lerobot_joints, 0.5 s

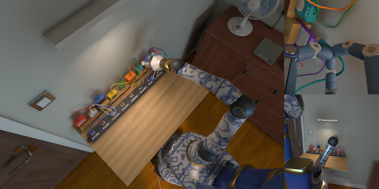R joints 78 26 75 98 -30 25 6, 647 -144 195, 78 1 -62, 62 -1 78, 0, tips 0 -7 131, 9 3 134, -8 3 134. Torso joints 399. Base. Camera 276 297 1052, 26 -29 -92, -73 -68 0
{"j1.pos": 77.8, "j2.pos": 26.2, "j3.pos": 75.4, "j4.pos": 98.3, "j5.pos": -29.8, "j6.pos": 24.6, "j7.pos": 5.7, "grip.pos": 0, "thumb_x.pos": 0.0, "thumb_y.pos": -6.8, "thumb_z.pos": 130.5, "index_x.pos": 8.8, "index_y.pos": 2.7, "index_z.pos": 134.1, "middle_x.pos": -7.8, "middle_y.pos": 2.8, "middle_z.pos": 134.3, "t1.pos": 398.8, "forward.pos": 0.0, "left.pos": 0.0, "turn_left.pos": 0.0}

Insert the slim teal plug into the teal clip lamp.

{"j1.pos": 58.8, "j2.pos": 30.0, "j3.pos": 57.4, "j4.pos": 95.3, "j5.pos": -36.9, "j6.pos": 17.9, "j7.pos": 13.1, "grip.pos": 14, "thumb_x.pos": 0.0, "thumb_y.pos": 9.9, "thumb_z.pos": 117.0, "index_x.pos": -18.3, "index_y.pos": -10.4, "index_z.pos": 104.1, "middle_x.pos": 20.6, "middle_y.pos": -12.2, "middle_z.pos": 102.9, "t1.pos": 398.8, "forward.pos": -0.2, "left.pos": 0.1, "turn_left.pos": 0.0}
